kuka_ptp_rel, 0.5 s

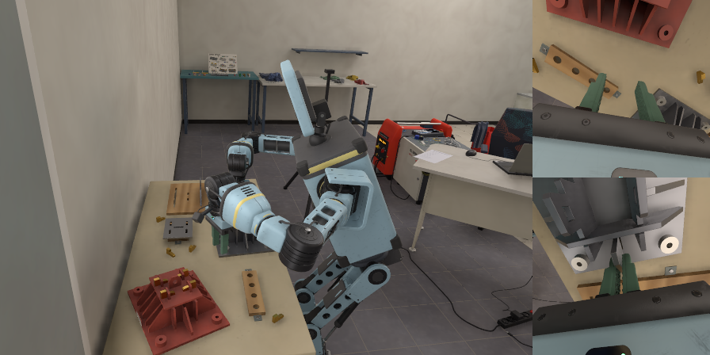R joints 113 24 -87 112 -93 93 -17, 421 -58 919, 0 0 -100, 97 26 0, 6. L joints 119 69 -78 114 96 -102 81, 441 355 1005, 0 0 -100, 57 -82 0, 44. Torso joints 404. Base. Camera 320 1347 1677, -1 -92 -40, -100 -1 5

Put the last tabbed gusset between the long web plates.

R: PTP_REL {A1 -0.48, A2 -0.04, A3 -1.96, A4 -0.10, A5 -1.24, A6 -1.84, A7 0.06}
R: GRIP(0.0)
L: PTP_REL {A1 0.05, A2 -0.04, A3 0.03, A4 -0.01, A5 0.03, A6 -0.05, A7 0.03}
